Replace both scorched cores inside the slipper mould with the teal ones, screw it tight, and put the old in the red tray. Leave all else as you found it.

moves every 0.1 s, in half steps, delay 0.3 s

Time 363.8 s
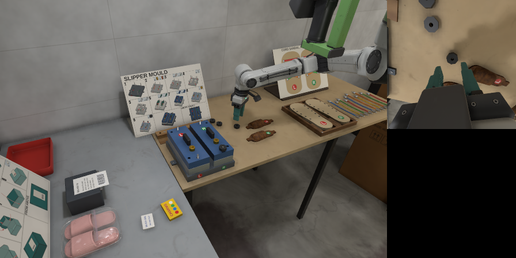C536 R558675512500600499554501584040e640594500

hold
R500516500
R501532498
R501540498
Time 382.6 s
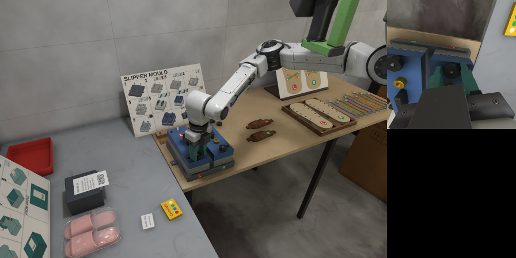C536 R505664429500600500437500423038e572580476

R500500500500410500500
R500498500500438500500
R500500500500468500500
hold
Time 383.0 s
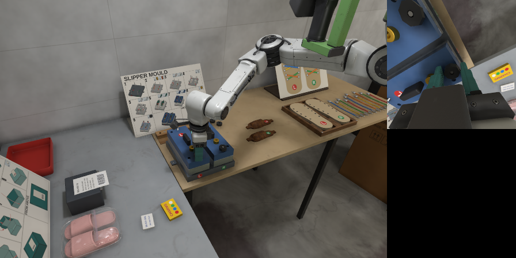C536 R505664429500600500519500402038e571575475

hold
hold
hold
R500498500500550500500e503504502
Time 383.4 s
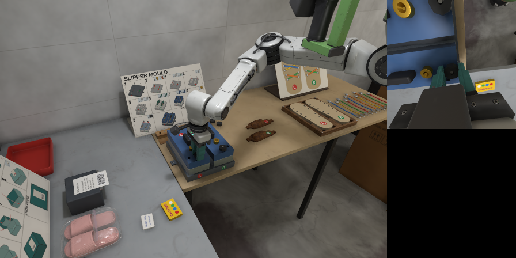C536 R505664429500600500547500412029e570574475

R500498500500598500500
R500500500500618500500e509514505
R500500500499620502500
R500500500500620500500
R500500500500618500500e506520501
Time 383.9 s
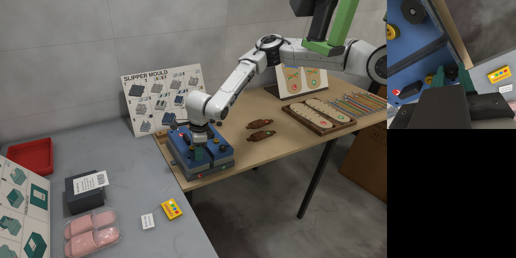C536 R505664429500600500502500400029e571576475

R500500500500618500500
R500500500500620500500e508518502
R500500500500620500500
R500500500500620500500
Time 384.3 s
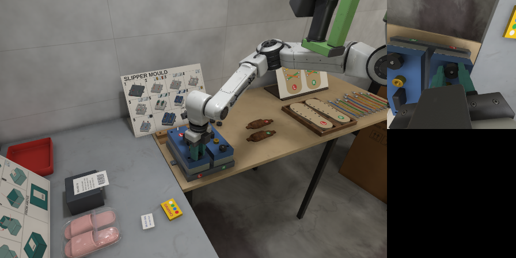C536 R505664429500600500424500435029e572580476

R500500500500620500500e508528498
R500500500500620500500
R500500500500620500500e508526498
R500500500500620500500
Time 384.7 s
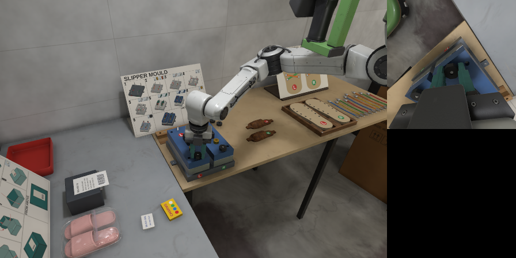C536 R505664429500600500402500519029e574585476

R500500500500620500500
R500500500500620500500e509528493
R500500500500620500500
R500500500500620500500
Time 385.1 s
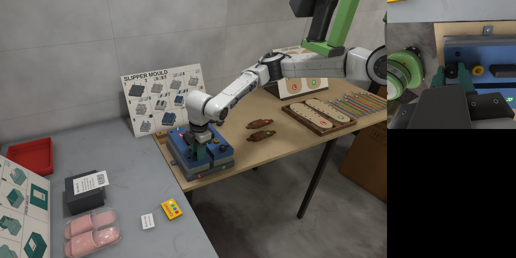C536 R505664429500600500453500588029e576592476

R500500500500620500500e510538487
R500500500500620500500
R500500500500618500500e509534485
R500500500500618500500
